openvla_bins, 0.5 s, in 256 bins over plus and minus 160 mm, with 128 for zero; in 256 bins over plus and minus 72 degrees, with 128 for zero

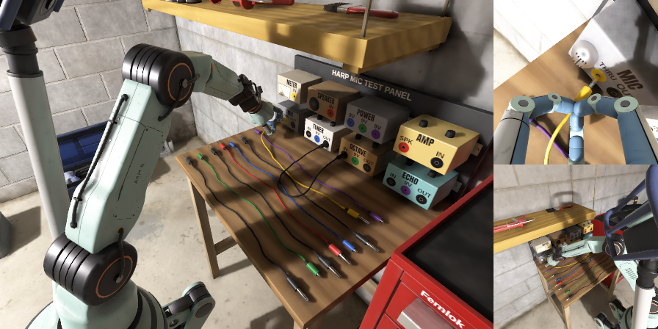R 104 -148 1024, 51 31 80, 76 29 -59, 1, tips 0 -10 133, 5 3 130, -8 6 133. Base. Camera 535, -6 -80 -60

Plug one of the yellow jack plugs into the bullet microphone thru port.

142 122 135 128 128 128 0 128 128 128 128 128 128 128 128 128 128 128 128
